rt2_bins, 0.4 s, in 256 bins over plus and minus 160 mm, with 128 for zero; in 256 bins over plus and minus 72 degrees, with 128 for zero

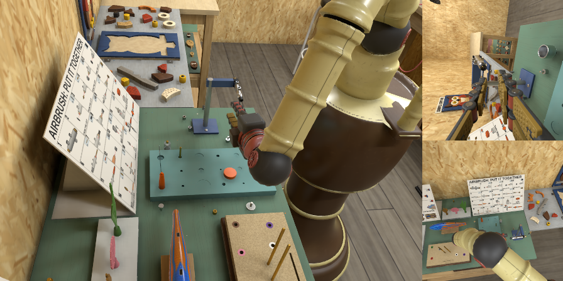R 451 160 161, 6 -96 -29, -15 28 -95, 20. Base. Camera 634 855 713, -13 -72 -68, -99 9 10

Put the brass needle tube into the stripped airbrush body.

0 166 139 107 168 131 128 228 128 128 128
